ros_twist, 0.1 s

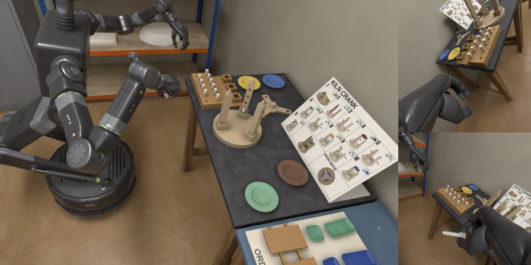R 418 -258 986, 1 26 -97, 90 41 12, 5, tips 15 32 124, 16 57 126, 7 45 63, -10 43 57, -22 42 51. L 549 243 898, 1 0 -100, -82 58 -1, 21, tips 15 -29 125, 23 -65 125, 6 -65 125, -10 -40 66, -21 -39 59. Base. Camera 305 -1085 1669, 21 65 -73, 97 -20 11

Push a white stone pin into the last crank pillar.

right_twist: {linear: {x: -0.001, y: -0.003, z: 0.088}, angular: {x: 0.00, y: 0.00, z: 0.00}}
right_gripper: {position: 0.000}
right_thumb: {thumb_x: 0.000, thumb_y: 0.000, thumb_z: 0.000}
right_index: {index_x: 0.000, index_y: 0.000, index_z: 0.000}
right_middle: {middle_x: 0.000, middle_y: 0.000, middle_z: 0.000}
right_ring: {ring_x: 0.000, ring_y: 0.000, ring_z: 0.000}
right_little: {little_x: 0.000, little_y: 0.000, little_z: 0.000}
left_twist: {linear: {x: 0.000, y: -0.002, z: 0.087}, angular: {x: 0.00, y: 0.00, z: 0.00}}
left_gripper: {position: 0.021}
left_thumb: {thumb_x: 0.000, thumb_y: 0.000, thumb_z: 0.000}
left_index: {index_x: 0.000, index_y: 0.000, index_z: 0.000}
left_middle: {middle_x: 0.000, middle_y: 0.000, middle_z: 0.000}
left_ring: {ring_x: 0.000, ring_y: 0.000, ring_z: 0.000}
left_little: {little_x: 0.000, little_y: 0.000, little_z: 0.000}
cmd_vel: {linear: {x: 0.000, y: 0.000}, angular: {z: 0.00}}
